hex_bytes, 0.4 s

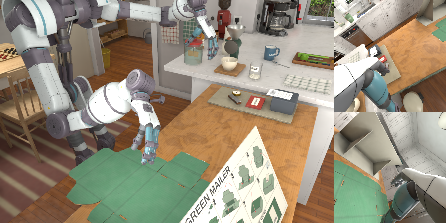R -96 559 659, -27 84 -46, 43 -32 -84, 119, tips 21 -14 152, 30 130 154, 6 130 154. L 157 434 1317, -30 94 17, -82 -34 46, 119, tips 22 14 152, 30 -130 154, 6 -130 154. Base. Camera 725, -1 52 85, 100 2 0

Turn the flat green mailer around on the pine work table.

76D73E9339FC9DDB29000800800800800800800800800800800800800800800800000800800800800800800800800800800800800
